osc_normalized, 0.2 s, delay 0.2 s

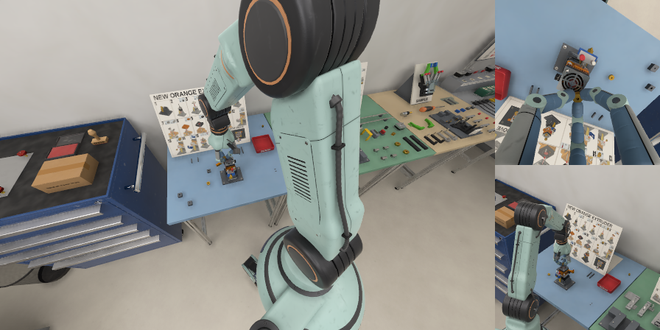R 416 -30 137, 1 0 -100, 46 89 0, 10, tips 0 -13 146, 12 6 146, -11 7 146. Base. Camera 28 164 678, 45 -36 -82, -63 -77 0

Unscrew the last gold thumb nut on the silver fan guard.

[-0.001, -0.004, 0.001, -0.004, -0.004, 0.628, 1.00, 0.000, 0.000, 0.000, 0.000, 0.000, 0.000, 0.000, 0.000, 0.000, 0.000, 0.000, 0.000]
